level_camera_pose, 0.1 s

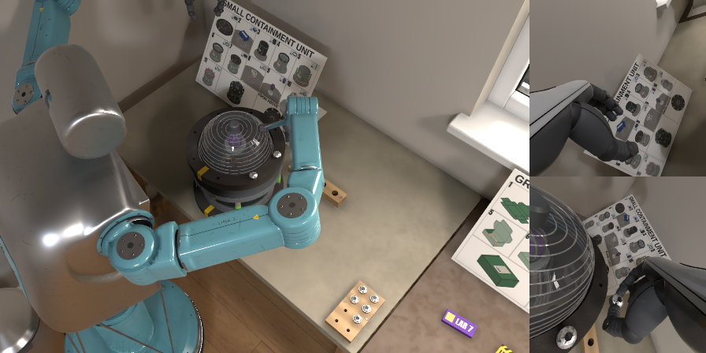R 61 1079 898, 0 100 0, -6 0 100, 7, tips 17 31 107, 18 62 108, 7 44 65. L -157 927 1186, 0 100 0, -94 0 -33, 49, tips 16 -15 124, 21 -79 125, 4 -79 125. Base. Camera 2050, 0 82 57, 100 0 0
R515770475500600500494500600007t500500500i500500500m500500500 L461732547500600500406500467049t500500500i500500500m500500500 B500500500

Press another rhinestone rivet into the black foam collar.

R509770480500600500488500599000t500502499i500496498m500500501 Li500501500m500501500
